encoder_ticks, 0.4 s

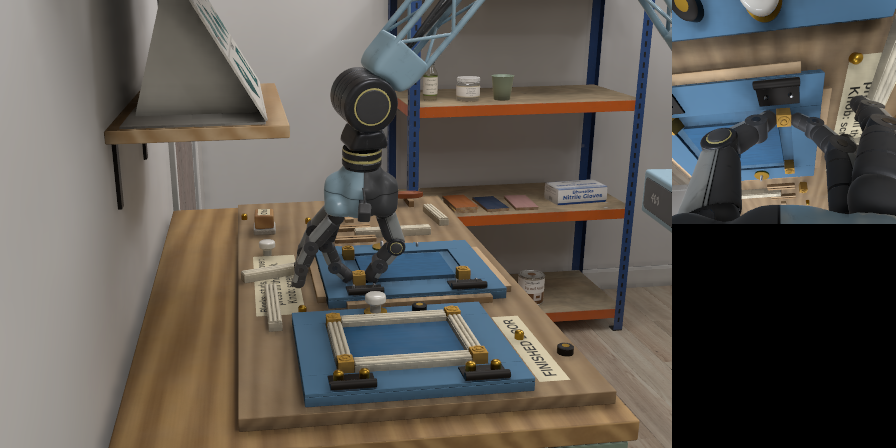R joints -16 34 -5 105 -6 41 18, 703 99 60, 3 -12 -99, 100 -3 3, 17, tips 0 -22 176, 30 94 176, 0 19 178, -30 95 176. Torso joints 529. Base. Camera 743 1292 507, 0 -95 -30, -100 1 -1
1867,2440,1987,3244,1980,2510,2253,17,0,-22,176,30,94,176,0,19,178,-30,95,176,529,0,0,2048

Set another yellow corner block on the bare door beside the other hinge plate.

1867,2435,1987,3243,1980,2517,2252,26,0,-27,176,30,101,173,0,26,178,-30,101,173,529,0,0,2048
